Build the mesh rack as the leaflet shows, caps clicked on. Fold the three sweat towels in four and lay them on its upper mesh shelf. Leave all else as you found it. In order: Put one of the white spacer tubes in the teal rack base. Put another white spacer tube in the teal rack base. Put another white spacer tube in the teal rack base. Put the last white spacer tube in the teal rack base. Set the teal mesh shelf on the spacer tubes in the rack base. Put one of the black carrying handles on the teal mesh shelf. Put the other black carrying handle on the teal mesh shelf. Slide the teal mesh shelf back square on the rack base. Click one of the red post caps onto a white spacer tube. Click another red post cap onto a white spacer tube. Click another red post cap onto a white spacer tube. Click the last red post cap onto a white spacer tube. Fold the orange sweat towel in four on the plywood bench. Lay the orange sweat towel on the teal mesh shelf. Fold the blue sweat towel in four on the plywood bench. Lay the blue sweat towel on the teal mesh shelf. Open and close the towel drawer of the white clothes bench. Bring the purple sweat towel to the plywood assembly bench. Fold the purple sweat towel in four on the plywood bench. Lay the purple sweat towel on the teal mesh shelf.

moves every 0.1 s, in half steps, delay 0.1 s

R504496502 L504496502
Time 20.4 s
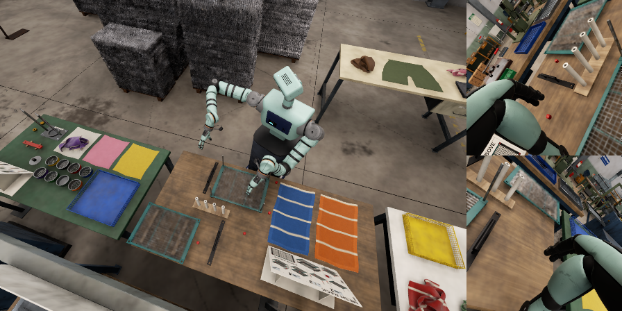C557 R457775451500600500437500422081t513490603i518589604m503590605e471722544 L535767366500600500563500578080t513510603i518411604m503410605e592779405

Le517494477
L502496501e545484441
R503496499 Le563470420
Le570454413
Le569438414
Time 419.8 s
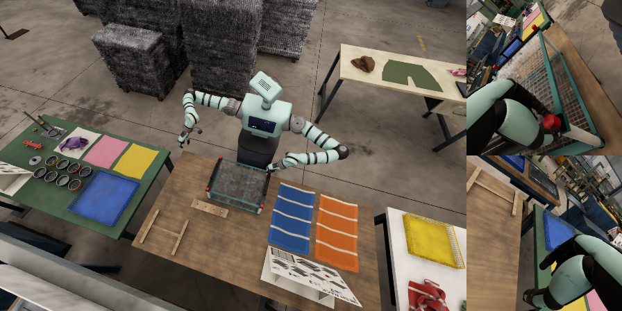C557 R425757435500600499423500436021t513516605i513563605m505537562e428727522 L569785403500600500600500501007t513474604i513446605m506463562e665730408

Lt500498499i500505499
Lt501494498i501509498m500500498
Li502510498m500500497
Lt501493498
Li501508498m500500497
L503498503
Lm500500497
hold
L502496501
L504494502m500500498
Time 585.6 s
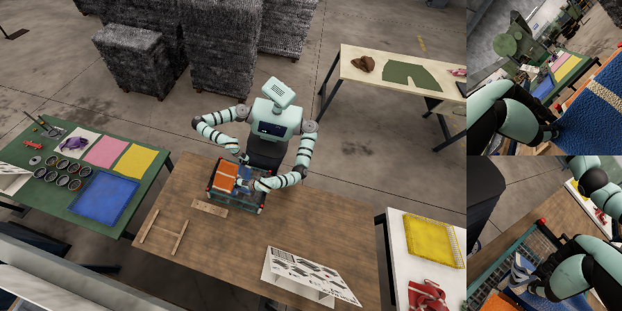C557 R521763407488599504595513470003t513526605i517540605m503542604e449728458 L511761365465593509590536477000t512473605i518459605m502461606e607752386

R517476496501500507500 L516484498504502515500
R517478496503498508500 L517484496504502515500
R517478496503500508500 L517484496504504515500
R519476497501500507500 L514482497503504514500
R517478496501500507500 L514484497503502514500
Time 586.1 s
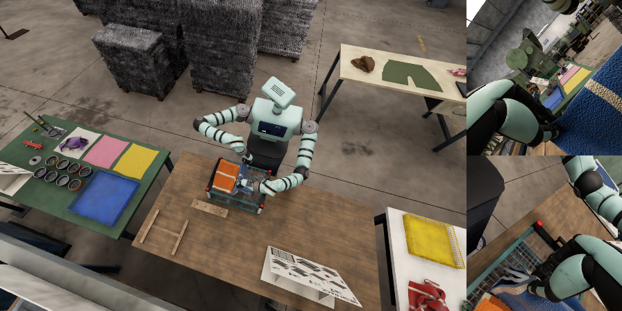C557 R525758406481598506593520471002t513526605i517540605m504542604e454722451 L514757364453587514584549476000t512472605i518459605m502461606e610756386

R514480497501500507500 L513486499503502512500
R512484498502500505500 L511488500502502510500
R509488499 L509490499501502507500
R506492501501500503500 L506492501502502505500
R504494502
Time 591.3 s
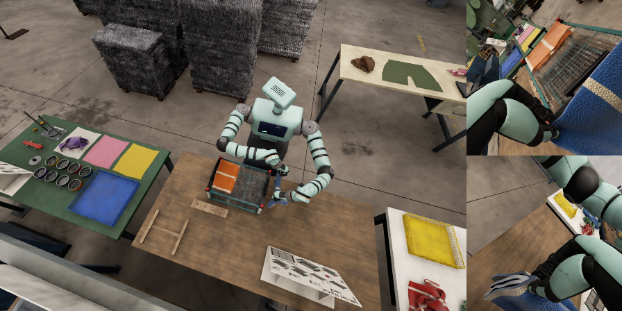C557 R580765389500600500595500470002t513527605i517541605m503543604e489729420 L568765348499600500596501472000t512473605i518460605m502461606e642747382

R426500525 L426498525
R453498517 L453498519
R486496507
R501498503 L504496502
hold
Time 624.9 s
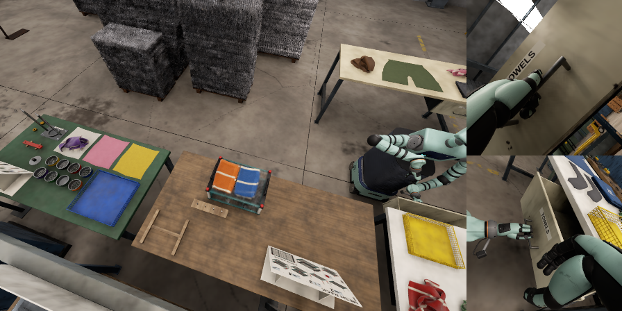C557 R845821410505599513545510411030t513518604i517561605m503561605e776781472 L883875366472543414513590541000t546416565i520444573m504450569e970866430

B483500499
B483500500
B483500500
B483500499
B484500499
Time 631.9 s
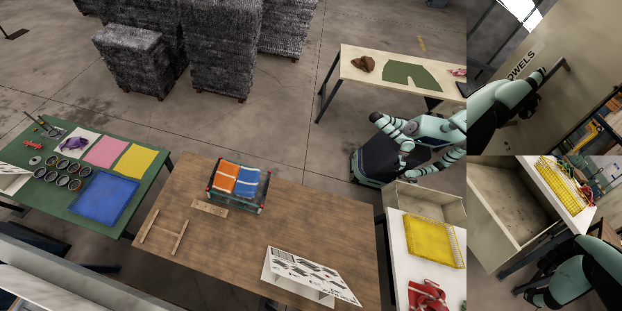C557 R827818433500600500487500401030t513518604i517561605m503561605e790769520 L893875401471544415513590542000t552418566i520446571m504451566e981867465

hold
hold
R501496503
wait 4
B502500500
B503500500
B505500500
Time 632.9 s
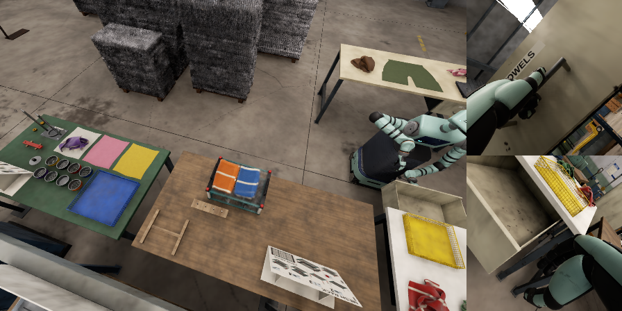C557 R827818433500600500487500401030t513518604i517561605m503561605e790769520 L893875401471544415513590542000t552418566i520446571m504451566e981867465

B506500501
B507500501
B507500500
B508500500
Lt499501503i499507498m500502505 B510500501
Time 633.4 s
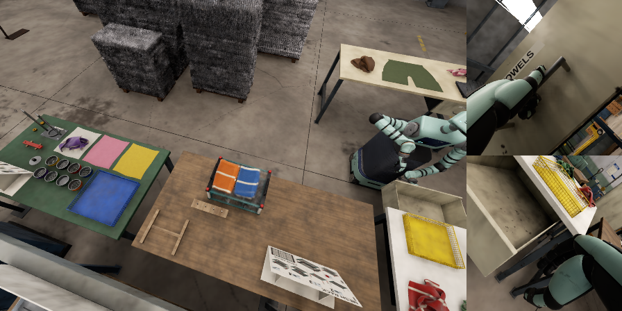C557 R826818430500600500488500401030t513518604i517561605m503561605e789769516 L892874399470542414512591540000t553418563i520446570m504451566e980867462

L501500498500500500500t499501503 B500500500
Lt500502504i499506498
Lt501503505
Lt502504505
Lt501504505
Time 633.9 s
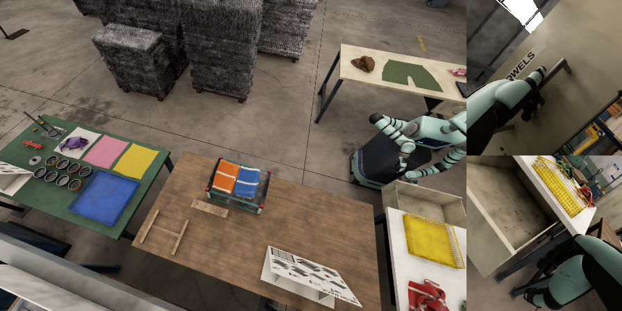C557 R826818430500600499488499401030t513518604i517561605m503561605e789769516 L892874399469542415512591540000t553418565i519454568m504453571e981867461

Lt501504505
hold
Lt502504505
hold
Lt501504504
L502498501500500500500t498502504
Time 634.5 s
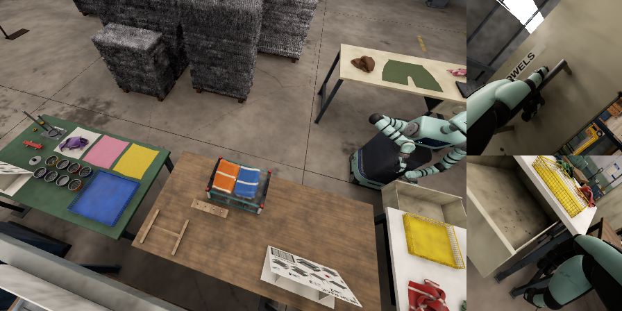C557 R826818429500600500488500401030t513518604i517561605m503561605e788769515 L891873399469542415512591540000t555420567i519454568m504453571e981867461

hold
L501500498t502504503
hold
Lt503503502
Lt503503501i500500501m500499502
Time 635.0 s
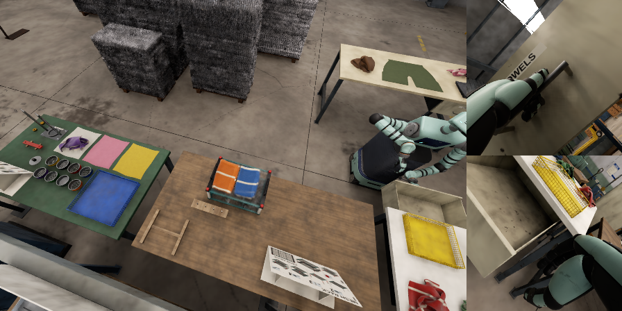C557 R826818429500600500488500401030t513518604i517561605m503561605e788769515 L892873399468542415511591540000t553421569i519454568m504453571e981867462

L503500499i500498505m500498506
Lt503503501
L502496501499498497500t503502500m500498503
L503494503497496497500
L503492503497496497500
L502490505497496497500
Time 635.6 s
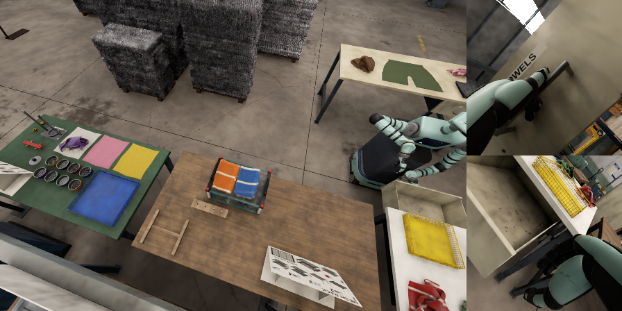C557 R826818429500600500488500401030t513518604i517561605m503561605e789769515 L892873399470542414512591540000t555422568i519452573m504451576e981867462

L505488504t500499499
L505486504498498499500t498498499
L503482503498498499500
L503478503t498498499
L505476504i500498498
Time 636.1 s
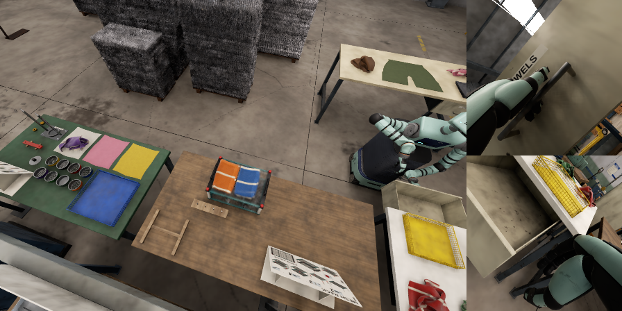C557 R825818429500600500488500401030t513518604i517561605m503561605e789769516 L892871399473541413513591539000t555421568i519453574m504451577e980867463

L504476506
L504478506i501497496
L505490509i501499496
L503496503
Li500501500
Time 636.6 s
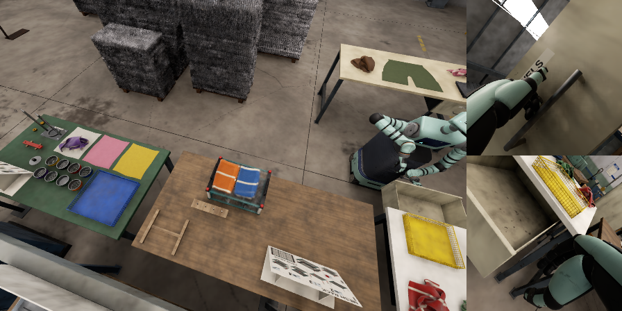C557 R826818429500600500488500401030t513518604i517561605m503561605e789769516 L893867400473541413513591539000t554419567i519451572m504450576e981867463

Lm500501500
Li499501501
hold
L501496498i500500501
L501494494m500501500
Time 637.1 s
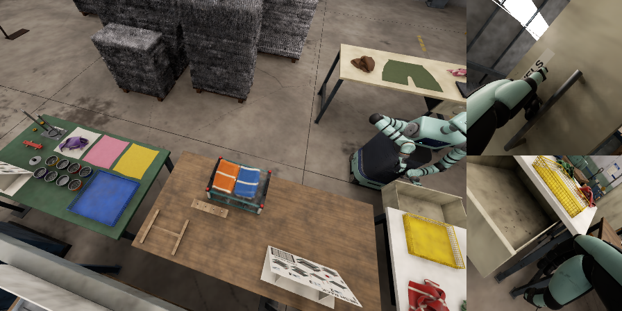C557 R826818429500600500488500401030t513518604i517561605m503561605e789769516 L893868400473541413513591539000t554419567i519451572m504450576e981867463

L499490491
L499488491
L499490493
L500492496
L501494498
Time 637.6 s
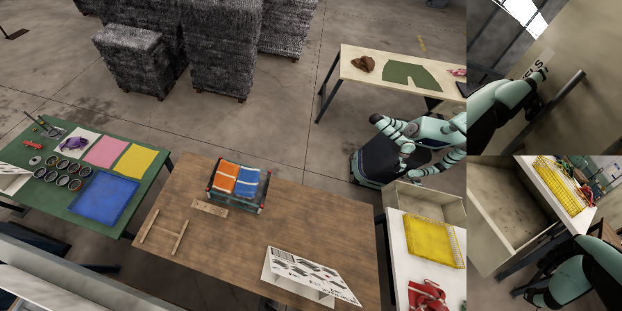C557 R826818429500600500488500401030t513518604i517561605m503561605e789769516 L892866397473541413513591539000t554419567i519451573m504451576e980867461

hold
Lm500498501
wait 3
B502500500
Lm500498502 B504500500
B505500500
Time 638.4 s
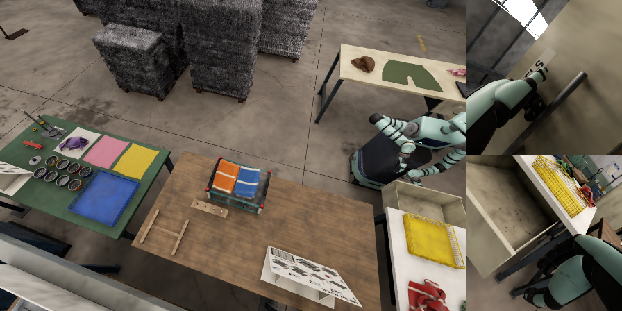C557 R826818429500600500488500401030t513518604i517561605m503561605e788769515 L892865397473540413513592538000t554419567i519451573m504452575e980867461

B506500500
Lm500497503 B508500500
B509500500
Lm500496504 B510500500
B510500500
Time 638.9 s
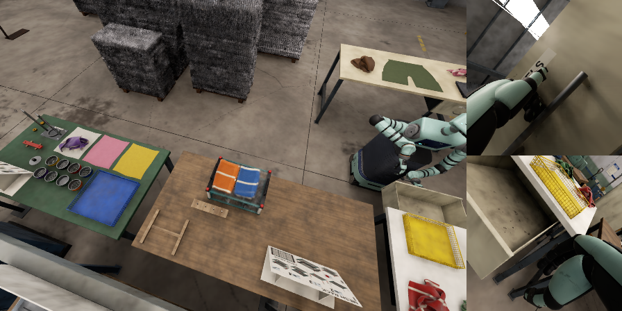C557 R824818425500600500488500401030t513518604i517561605m503561605e787770511 L891865394473539412512592537000t554419567i519451573m504453575e979867458

L498500488m500495504 B510500500
Lm500495505 B510501500
B509501500
B509500500
Lm500495505 B508500500
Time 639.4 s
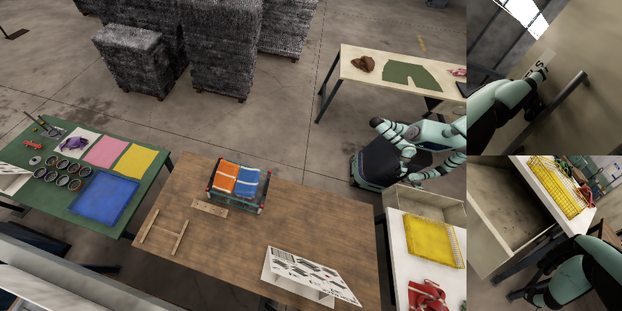C557 R823818420500600500488500401030t513518604i517561605m503561605e786770506 L889865389473539412512592537000t554419567i519451573m504452575e977867453

B507500500
Lm500494506 B506500500
B504500500
B503500500
Lm500494506
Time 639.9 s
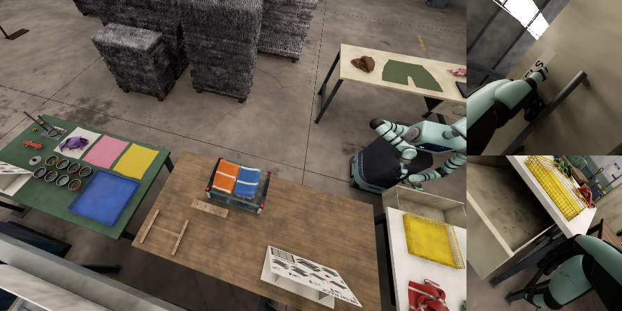C557 R822818416500600500488500401030t513518604i517561605m503561605e785769503 L888865386473539412512592537000t554419567i519451573m504452575e976867449

hold
B501500500
B503500500
Lm500493507 B504500500
B505500500
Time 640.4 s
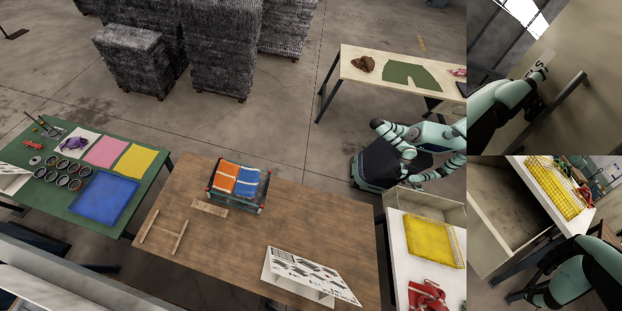C557 R821818416500600500488500401030t513518604i517561605m503561605e784770502 L888865385473539412512592537000t554419567i519451573m504452575e976867448

B506500500
B508500500
B508500500
B509500500
B509500500
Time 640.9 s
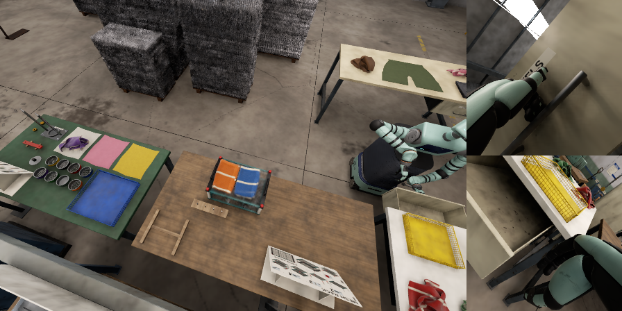C557 R820818412500600500488500401030t513518604i517561605m503561605e783770498 L887866381473539412512592537000t554419567i519451573m504452576e975867445

B510500500
Lm500492507 B510501500
B510501500
B510500500
B510500500
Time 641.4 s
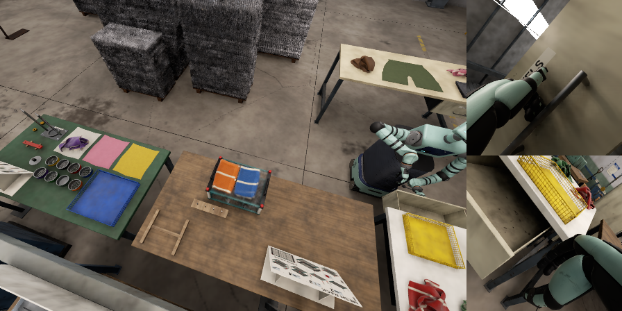C557 R819818406500600500488500401030t513518604i517561605m503561605e782770493 L885866376473539412512592538000t554419567i519451573m504452576e973867440

B510500500
B510500500
B509500500
B508500500
Lm500492508 B507500500
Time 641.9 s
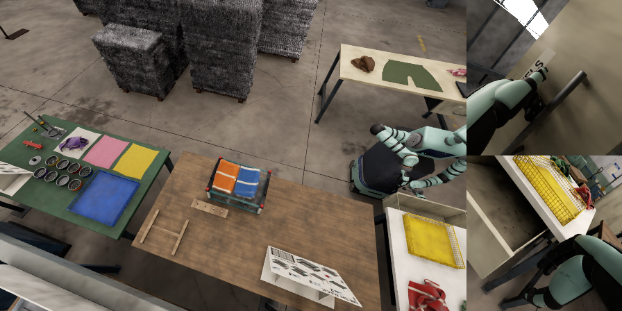C557 R817818401500600500488500401030t513518604i517561605m503561605e780769488 L884866371473539412512592538000t554419567i519451573m504452576e972867435

B506500500
B506500500
B505500500
hold
B501500500
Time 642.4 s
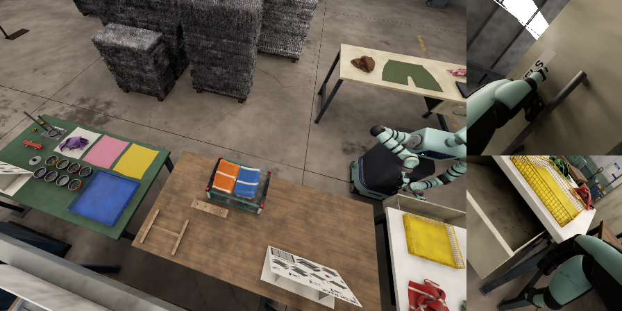C557 R816818398500600500488500401030t513518604i517561605m503561605e779769485 L883866368473540412512592538000t554419567i519451573m504452577e971867431

hold
Lm500492506 B501500500
B503500500
B505500500
B506500500
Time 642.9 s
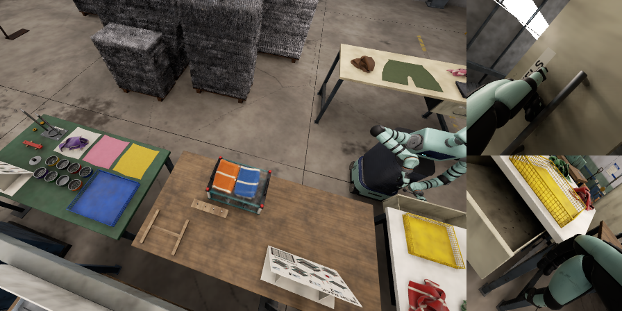C557 R816818398500600500488500401030t513518604i517561605m503561605e779769484 L882866367473539412512592538000t554419567i519451573m504452576e970867431

B507500500
B508501500
B508501500
B509500500
B510500500
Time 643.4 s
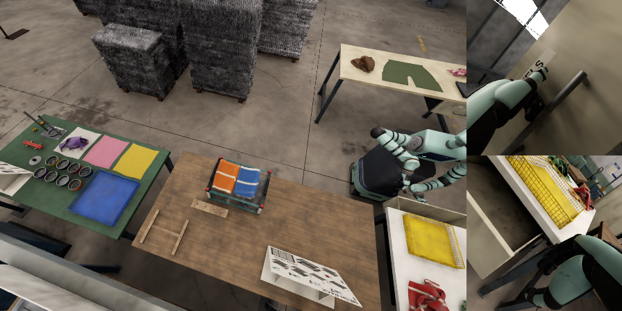C557 R815818393500600500488500401030t513518604i517561605m503561605e778770480 L881866363473539412512592538000t554419567i519451573m504452576e969867427

B510500500
B510500500
B509500500
Lm500492506 B509500500
B508500500
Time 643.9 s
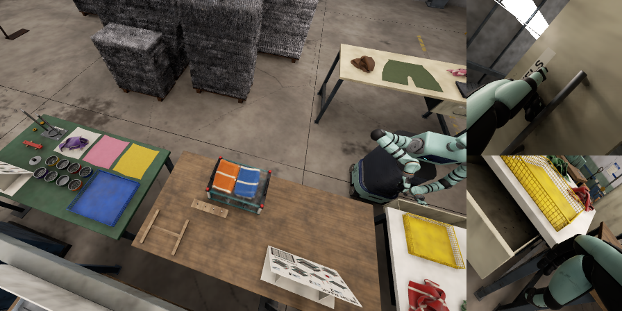C557 R813818388500600500488500401030t513518604i517561605m503561605e776770475 L880866358473539412512592538000t554419567i519451573m504452576e968867422

B506500500
B505500500
B504500500
hold
B503500500
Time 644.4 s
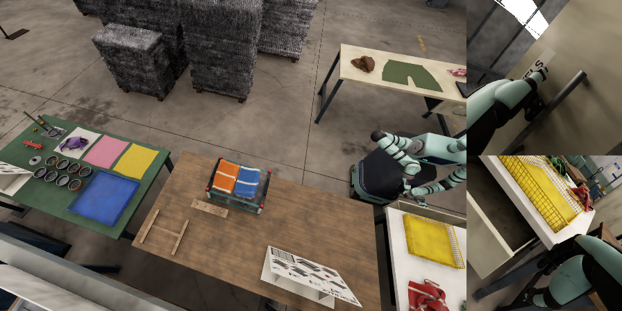C557 R812818385500600500488500401030t513518604i517561605m503561605e775769472 L879866355473539412512592538000t554419567i519451573m504452576e967867418

Lm499493506 B512500500
B520501500
B519501500
hold
Lm500494506
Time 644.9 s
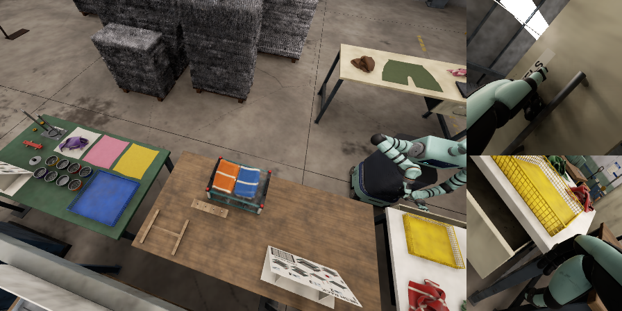C557 R810819377501600500488500401030t513518604i517561605m503561605e773770465 L876866347473540412512592538000t554419567i519451573m504449577e964867412

hold
Lm500497504
Li500500499m500498502
Li500501499m500500499
Lt499499500m500501499
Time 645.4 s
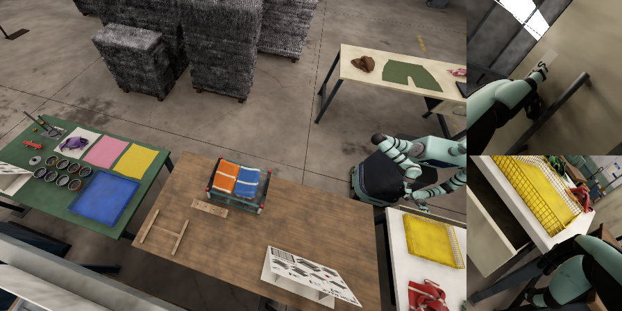C557 R810818379500600500488500401030t513518604i517561605m503561605e773769465 L877865347473540412512592538000t554419567i519451572m504446581e965867411

Lt497499499i500501498m500502498
Li500501498m500502498
Lm500502498
L502496501500500500500t496498499
L502496501
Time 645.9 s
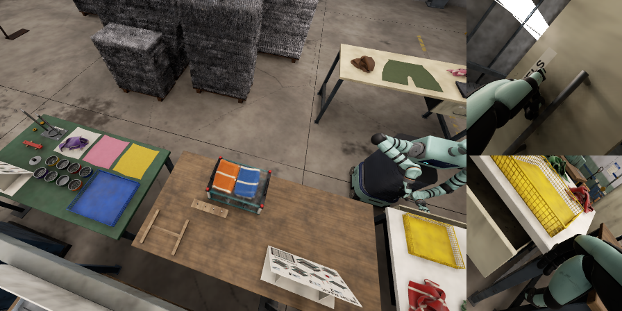C557 R810818379500600500488500401030t513518604i517561605m503561605e773769465 L877866347473540413513592538000t551418566i519453570m504449577e964867411

L501498498t498499500
L501496494t505502501i500499503m500502500
L499496493t506503501m500502500
L499498493i500499502
hold
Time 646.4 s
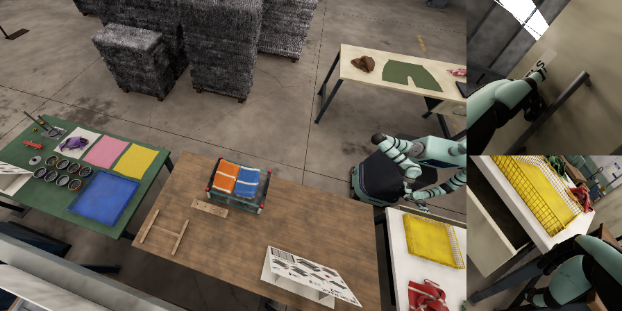C557 R810818379500600500488500401030t513518604i517561605m503561605e773769465 L876865346473540412512592538000t553419567i519452573m504451575e964866411

L502498501500500500500
hold
Lm500500501
hold
hold
Li500498503m500497504
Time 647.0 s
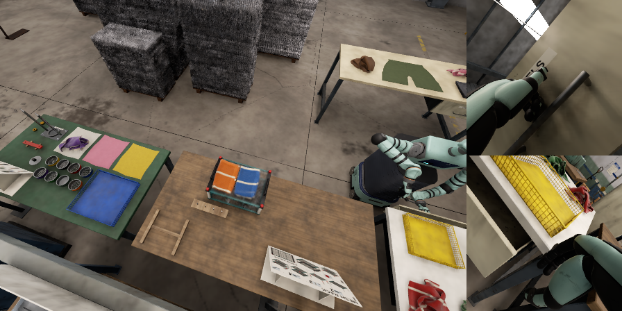C557 R810818379500600500488500401030t513518604i517561605m503561605e773769465 L876865346473540412513592538000t554420567i519452573m504452576e964867411

L501498498i500490510m501487513
L500498496i500484513m502475518
L498496490i500486510m503471517
L501496498i500488506m503468514
Li500494503m503469508
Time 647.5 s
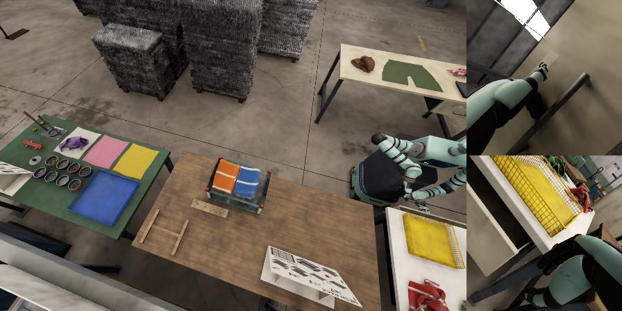C557 R810818379500600500488500401030t513518604i517561605m503561605e773769465 L877865347473539412512592537000t554420567i519437586m505440591e964867411

Lm503472502
Lm502476500
hold
Lm501482501
L498496488m500484501
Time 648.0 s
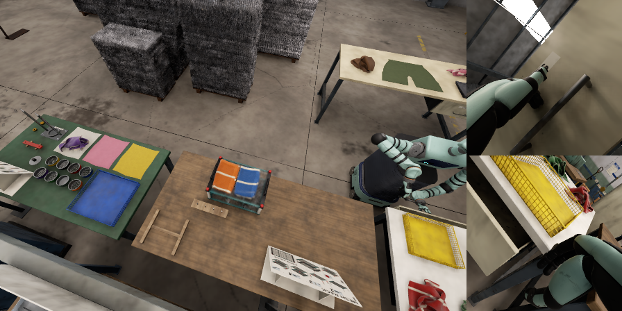C557 R810818379500600500488500401030t513518604i517561605m503561605e773769465 L877865348473538412512592536000t554420567i519433588m507424594e965867412

L497496486m499486502
L498496484m499488502
L497496481m499489503
L498496480m498490503
L496498479m498491503
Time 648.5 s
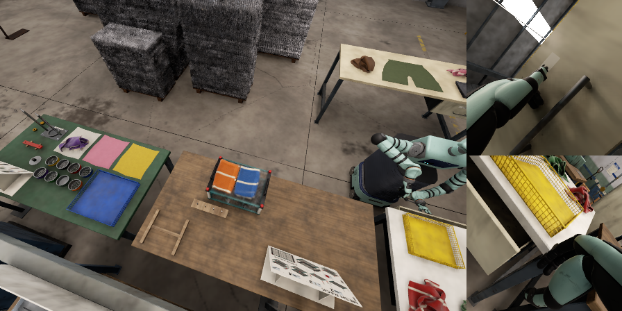C557 R810818379500600500488500401030t513518604i517561605m503561605e773769465 L876865347473538412512592536000t554420567i519433588m506424593e964867411

L497498477m498491503
L497498477m497492503
L497500477m497493503
L499500478m497494503
L500500476
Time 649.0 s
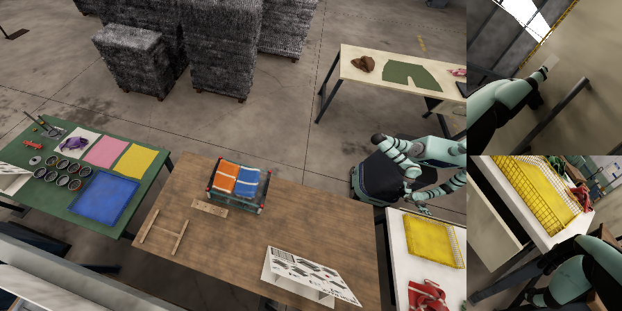C557 R810818379500600500488500401030t513518604i517561605m503561605e773770465 L875865344473538411512593536000t554420567i519433588m504425594e963866409

L498500475m497495504
L498500475m497496504
L500500476m498497504
L500502476m498497503
L500502476m498497503
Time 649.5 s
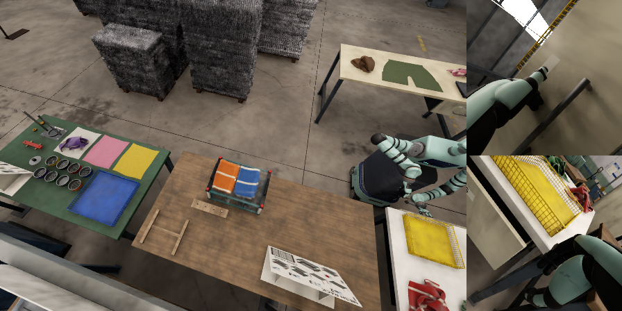C557 R810818379500600500488500401030t513518604i517561605m503561605e773770465 L874864341473538411513593535000t554420567i519433588m504427594e961866407

L500502476m498498503
L500502476m498499503
L500504476
L500504476m498499503
L498504475m498500502
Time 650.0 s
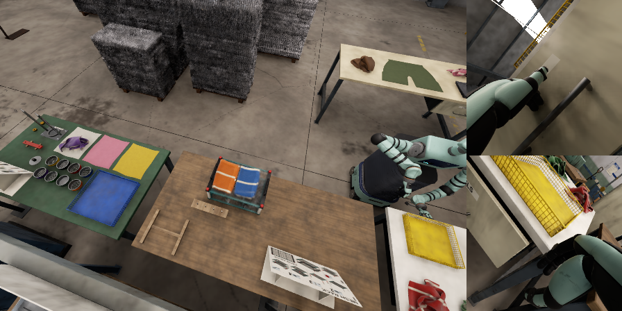C557 R810818379500600500488500401030t513518604i517561605m503561605e773770465 L873865338473537411513593535000t554420567i519433588m504427594e960866405

L498504475
L498504475m499500502
L498504475m499501502
L500504476
L500504476
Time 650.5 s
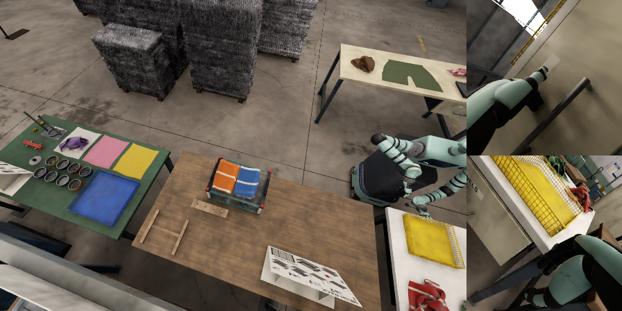C557 R810818379500600500488500401030t513518604i517561605m503561605e773770465 L872864335473537411512593535000t554420567i519433588m504428594e959865403

L498504475m499502502
L498504475
L500504476m499502502
L500504476m499503502
L498504475
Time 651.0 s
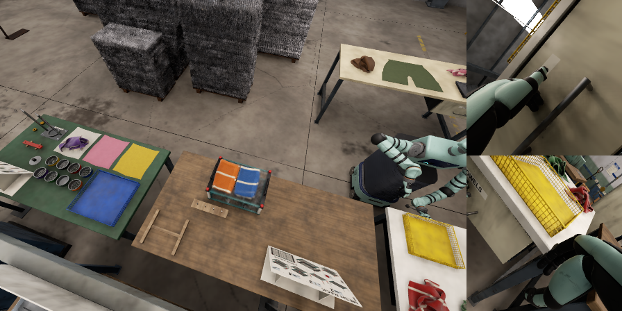C557 R810818379500600500488500401030t513518604i517561605m503561605e773770465 L871864332473537411512593535000t554420567i519433588m504428594e958865402

L498506475
L500506476
L499506478m500503501
L498504480
L499504482
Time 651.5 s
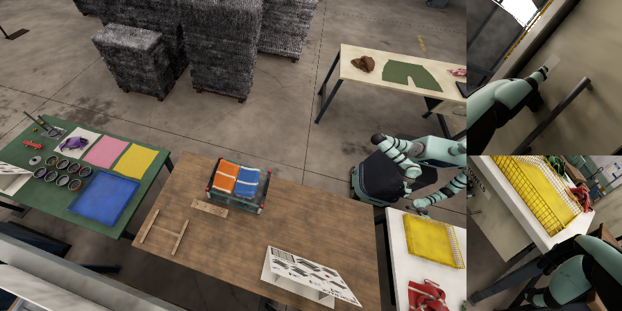C557 R810818379500600500488500401030t513518604i517561605m503561605e773770465 L871864330473537411512593535000t554420567i519433588m504429594e956864400

L499506482
hold
hold
L503504497512500498500
L510502513514500497500
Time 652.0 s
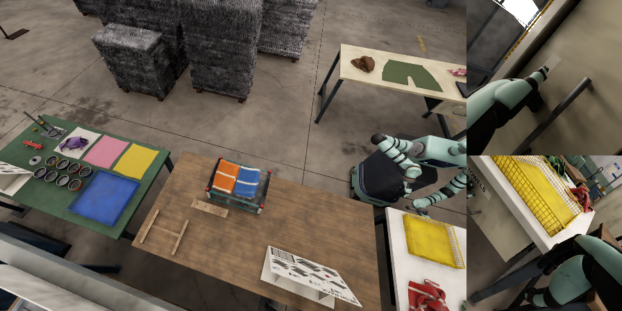C557 R810818379500600500488500401030t513518604i517561605m503561605e773770465 L871864330473537411512593535000t554420567i519433588m504430593e956864400

L518494540517502496500e526508526
L524484565517504496500m500500499e536510537
L527478568516508494500m500498499e542508538
L526480557517514492500m500498499e545502526
L521484533517520490500e545494502
